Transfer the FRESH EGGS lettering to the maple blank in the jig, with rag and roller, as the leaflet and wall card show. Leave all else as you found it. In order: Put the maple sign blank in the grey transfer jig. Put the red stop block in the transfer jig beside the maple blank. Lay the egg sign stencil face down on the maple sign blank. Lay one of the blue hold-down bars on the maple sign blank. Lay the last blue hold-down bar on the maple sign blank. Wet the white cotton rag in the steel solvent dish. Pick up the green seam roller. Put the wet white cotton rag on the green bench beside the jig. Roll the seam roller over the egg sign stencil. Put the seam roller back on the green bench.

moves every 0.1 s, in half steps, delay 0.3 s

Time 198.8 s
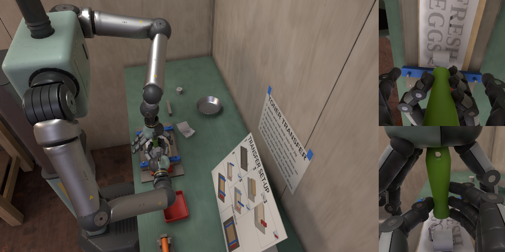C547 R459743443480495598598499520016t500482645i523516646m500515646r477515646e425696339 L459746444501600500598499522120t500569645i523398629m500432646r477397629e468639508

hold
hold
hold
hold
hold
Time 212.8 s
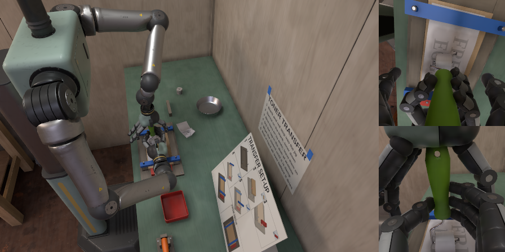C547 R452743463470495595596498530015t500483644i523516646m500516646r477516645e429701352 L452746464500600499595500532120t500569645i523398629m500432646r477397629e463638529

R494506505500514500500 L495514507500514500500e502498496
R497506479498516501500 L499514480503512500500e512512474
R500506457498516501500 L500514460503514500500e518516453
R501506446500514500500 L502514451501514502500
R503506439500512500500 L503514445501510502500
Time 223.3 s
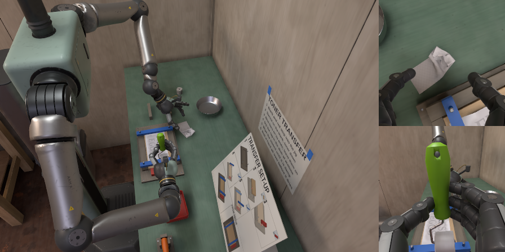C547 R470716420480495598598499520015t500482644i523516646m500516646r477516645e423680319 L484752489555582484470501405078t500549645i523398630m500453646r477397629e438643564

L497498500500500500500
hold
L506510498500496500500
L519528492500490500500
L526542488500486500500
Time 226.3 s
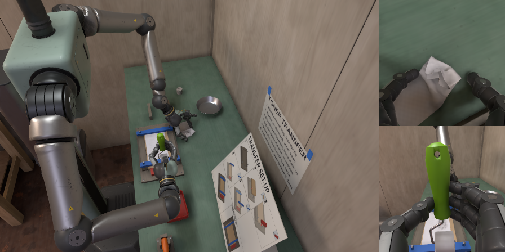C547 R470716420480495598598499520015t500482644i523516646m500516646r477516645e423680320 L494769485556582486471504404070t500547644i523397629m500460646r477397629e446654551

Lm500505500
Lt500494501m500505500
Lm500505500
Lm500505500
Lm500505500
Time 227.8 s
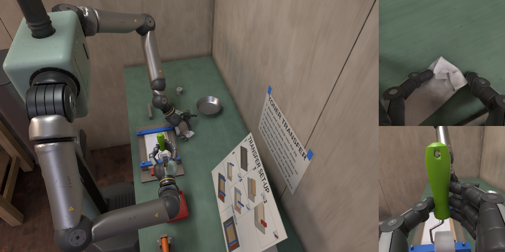C547 R470716420480495598598499520015t500482644i523516646m500516646r477516645e423680320 L494769485556582486471504404049t500546645i523397629m500480647r477397629e446654551

Lm500505500
Lm500505500
Lm500505500
Lm500505500
Lm500506500
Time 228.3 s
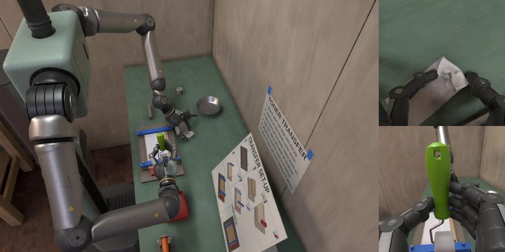C547 R470716420480495598598499520015t500482644i523516646m500516646r477516645e423680320 L495769485556582487471504404041t500547644i523397629m500488647r477397629e446654551

Lm500506500
Lm500506499
Lt500493500i500501501m500508496r500501501
Lt500479498i500504504m500524485r500505504
Lt500467494i500506505m500534474r500506505
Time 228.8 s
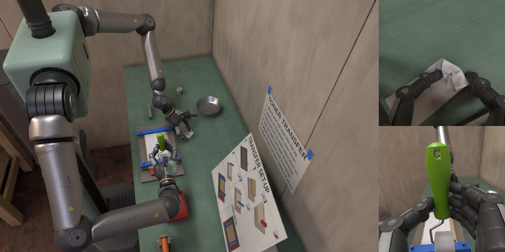C547 R470716420480495598598499520015t500482644i523516646m500516646r477516645e423680320 L495769485556582487471504404035t500547644i523397629m500495647r477397629e446654551

Lt500465491i500506505m500532473r500506505
Lt500472491i500506505m500519486r500506505
Li500506505r500506505
Li500507505r500507505
Lt500472490m500518485r500507504
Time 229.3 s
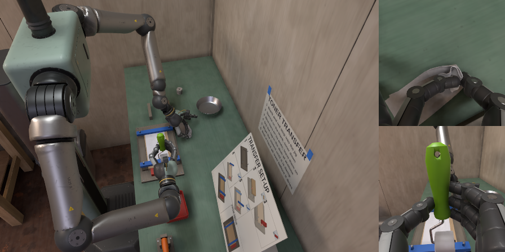C547 R470716420480495598598499520015t500482644i523516646m500516646r477516645e423680320 L495769485556582487472504404000t500532643i523403634m500518634r477402633e446654551

Lt500471490
Li500504502r500506503
Li500505503r500507504
Li500505503r500507504
Li500505503r500507504
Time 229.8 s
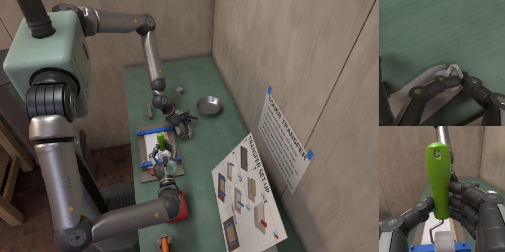C547 R470716420480495598598499520015t500482644i523516646m500516646r477516645e423680320 L495769485557581487472505404000t500533644i523411640m500519635r477411640e446654551

Lr500507504
Li500502501
hold
Lr500505502
Li500501500
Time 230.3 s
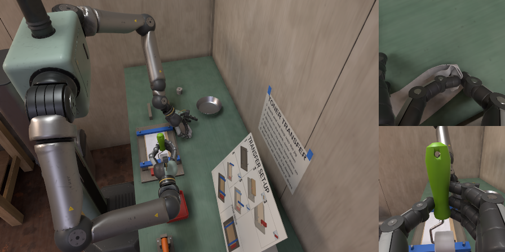C547 R470716420480495598598499520015t500482644i523516646m500516646r477516645e423680320 L495769485557582488472505404000t500533644i523417643m500518635r477415642e446654551

hold
Li500501500r500507503
Li500502501
Li500503501r500506503
hold
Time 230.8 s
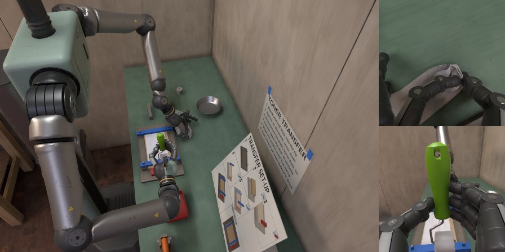C547 R470716420480495598598499520015t500482644i523516646m500516646r477516645e423680320 L495769485557582488472505404000t500532644i523419644m500518635r477416642e446654551

hold
hold
hold
hold
hold
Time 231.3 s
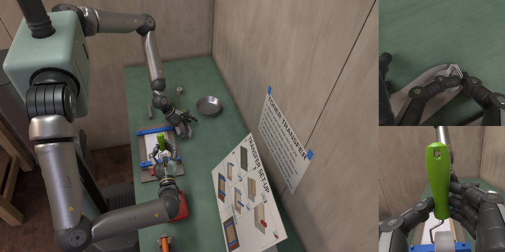C547 R470716420480495598598499520015t500482644i523516646m500516646r477516645e423680320 L495769485557582488472506404000t500532644i523423645m500518635r477416642e446654551

hold
hold
L495500504
L495494504
L496480501r500505503
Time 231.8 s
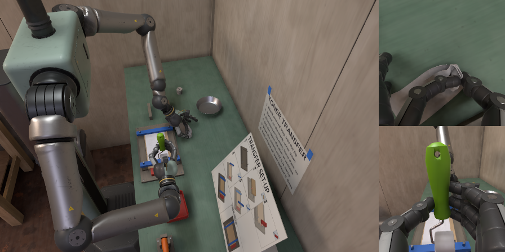C547 R470716420480495598598499520015t500482644i523516646m500516646r477516645e423680320 L495769485557582488472506404000t500532644i523423645m500518635r477416642e446654551

L497464500m500518484
L498442501t500477493i500501501m500513490r500503501
L498426501t500483496i500504502m500506497r500504502
L500420500t500487497i500503501m500502500r500504501
L498422501t500484496i500501500m500506497r500501500
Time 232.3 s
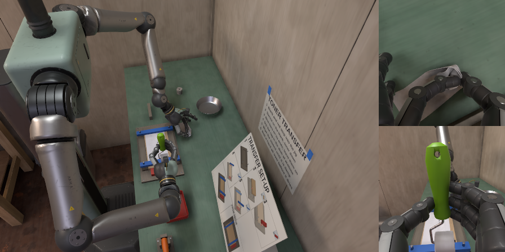C547 R470716420480495598598499520015t500482644i523516646m500516646r477516645e422680319 L494765485556582488472506404000t500532644i523423645m500518635r477421645e446652552

L498420501t500480494i500498499m500510493r500499499
L498422501t500477492m500514489r500497499
L500428500t500474491i500498499m500517486
L498444501t500471489m500519482
L497468500t500474491m500517486
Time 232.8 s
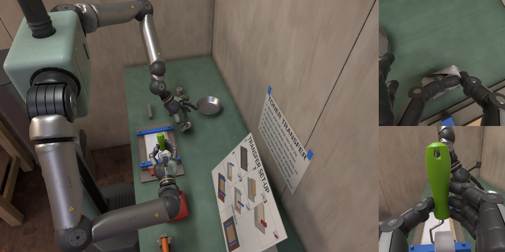C547 R470716420480495598598499520015t500482644i523516646m500516646r477516645e422680319 L494745486557582488472506404000t500532645i523425646m500517636r477425646e444640559

Lt500480494i500502501m500511493r500503501
Lt500487496i500504502m500504498r500504502
Lt500489497i500502501m500501500r500502501
Li500499500r500499500
Lr500498499
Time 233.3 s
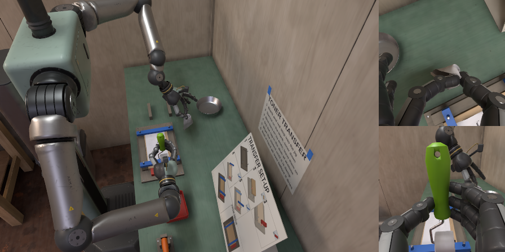C547 R470716420480495598598499520015t500482644i523516646m500516646r477516645e423680319 L494732486556582488472506404000t500532645i523423645m500517636r477423645e443633562

Li500498499m500503499
hold
L498498501i500499499r500499499
L501496504491488502500
L503494510480472504500
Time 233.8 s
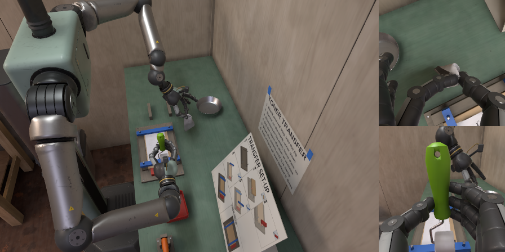C547 R470716420480495598598499520015t500482644i523516646m500516646r477516645e422680319 L494733486556582488472506404000t500531644i523424646m500515638r477424646e443633562

L506494519468454506500
L510494523460440508500t500489497i500499500m500506497
L511492525455432509500t500485496m500510493r500499500
L511492525454430508500t500482494m500513489e476514518
L511492525452430509500t500479493m500517486
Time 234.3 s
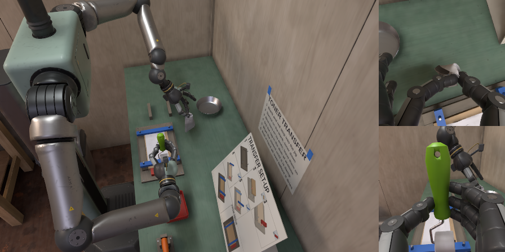C547 R470716420480495598598499520015t500482644i523516646m500516646r477516645e422680319 L496732487556582488491491401000t500530644i523423645m500515638r477423645e440635564

L511492525452430509500t500476491m500520483
L511492525452430509500t500473489m500522479
L514492525452430509500
L511492525452430509500
L511492525451430508500m500522480
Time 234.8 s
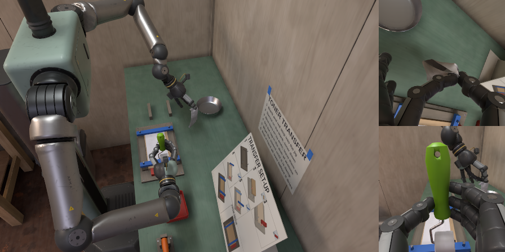C547 R470716420480495598598499520015t500482644i523516646m500516646r477516645e422680319 L499730495557581489558451435000t500529644i523422645m500515638r477422645e431640570

L511492525453430506500e482506510
L511490525451430508500
L512490524451430508500
L511492525452430509500
L512492524451430508500
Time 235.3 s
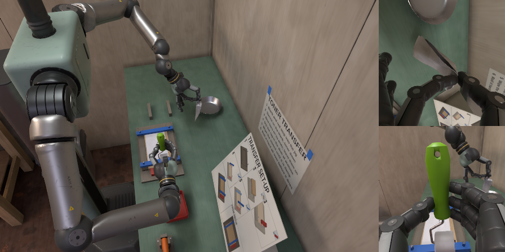C547 R470716420480495598598499520015t500482644i523516646m500516646r477516645e422680319 L503728501558581490582442501000t500529644i523422645m500515638r477422645e426643572

L511492525451430508500
L511492525451430508500
L512492524451430508500
L511496525451430508500e491506502
L511500525453430506500
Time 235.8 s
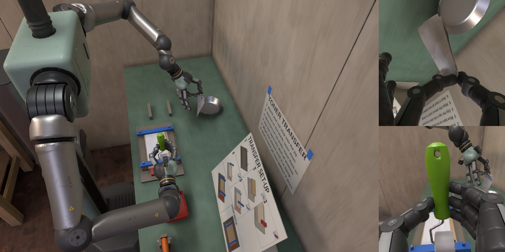C547 R470716420480495598598499520015t500482644i523516646m500516646r477516645e423680319 L507726508558581491555470578000t500529644i523422645m500515638r477422645e420646575

L512500524453430506500
L512502524450430506500
L511504525451432505500
L511504525451430505500
L510504523451432505500
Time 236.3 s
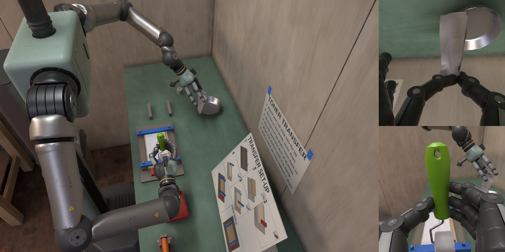C547 R470716420480495598598499520015t500482644i523516646m500516646r477516645e422680319 L510726514558581492499510599000t500529644i523422645m500515638r477422645e418648575

L512502524450432506500e494508500
L512502524450430506500
L512502524451430505500
L511504525450430506500
L510504523451432505500
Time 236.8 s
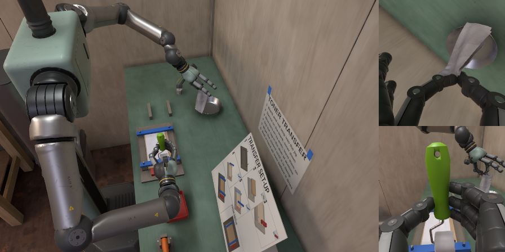C547 R470716420480495598598499520015t500482644i523516646m500516646r477516645e422680319 L514727520559581493441549564000t500528644i523422645m500515638r477422645e414652575

L510504523451432505500
L512504524450430503500e496514495
L512502524450430503500e499510496
L511504525450430503500
L511502525450432503500
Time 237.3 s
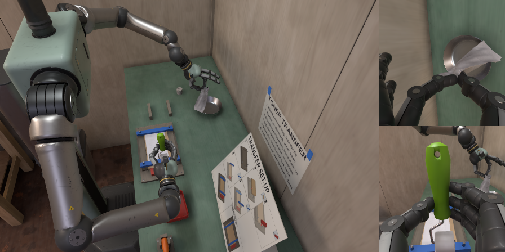C547 R470716420480495598598499520015t500482644i523516646m500516646r477516645e422680319 L518729527559581494419558489000t500528644i523422645m500515638r477422645e412656574

L510504523453436503500
L508502519461446504500
L506502513471460503500
L502500506484478500500
Lt500478492i500501500m500519484r500501501
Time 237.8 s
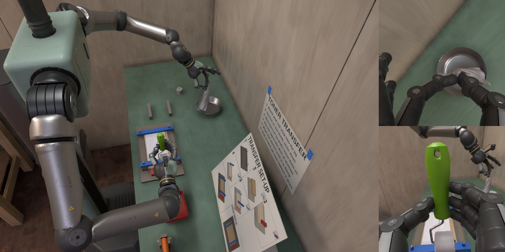C547 R470716420480495598598499520015t500482644i523516646m500516646r477516645e422680319 L522730534560580495452530417000t500528644i523422645m500515638r477422645e410661572

Lt500485495i500503501m500512491r500503501
L497496500500500500500t500491498m500505498
Li500501500m500504498r500501500
Li500499500
Lm500505497r500498500
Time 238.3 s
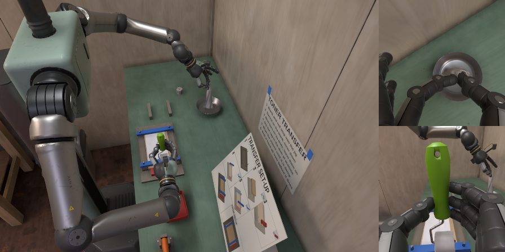C547 R470716420480495598598499520015t500482644i523516646m500516646r477516645e422680319 L523730535560580495464521409000t500529644i523423645m500515638r477423645e410662572

hold
Lr500499500
L500498500
hold
Li500499499
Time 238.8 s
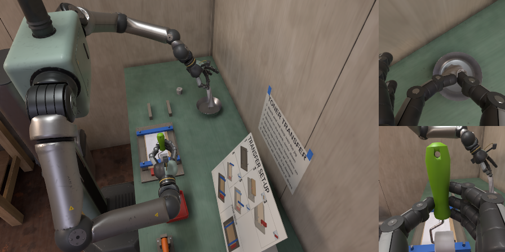C547 R470716420480495598598499520015t500482644i523516646m500516646r477516645e422680319 L523730535560580495464521409000t500529644i523423646m500514639r477423646e410662572

hold
hold
hold
hold
L497498500
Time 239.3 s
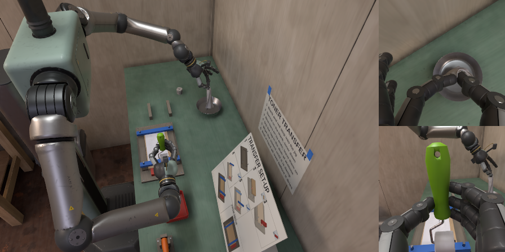C547 R470716420480495598598499520015t500482644i523516646m500516646r477516645e422680319 L523730536560580495464521409000t500529644i523423645m500514639r477423646e410662572

hold
hold
hold
hold
hold
